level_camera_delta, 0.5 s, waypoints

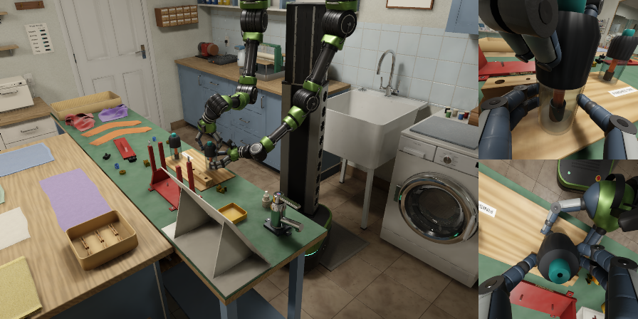R -170 736 1481, 5 100 -2, 95 -6 -30, 59, tips 0 -39 145, 12 37 146, -12 37 147. L -167 811 1483, -94 21 -27, -28 0 96, 52, tips 0 35 145, 12 -34 146, -12 -35 146. Camera 1722, -2 48 88, 100 4 0

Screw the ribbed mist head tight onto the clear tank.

R500500498499377501492t500505501i500497500m500496500 L500500500499500500486t500473493i500522494m500523494
